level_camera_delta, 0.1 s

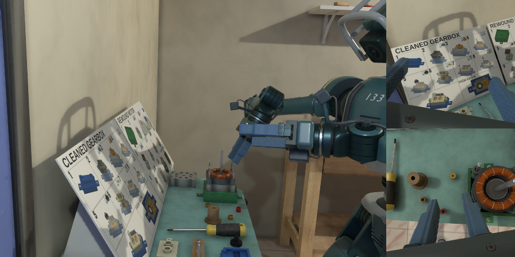R 138 294 1043, -48 87 -11, -21 0 98, 31. L 128 155 716, -93 7 37, 37 38 85, 110. Base. Camera 453, 1 20 98, 100 -4 0

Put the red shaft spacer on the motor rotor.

R512538473500503499500 L500500500
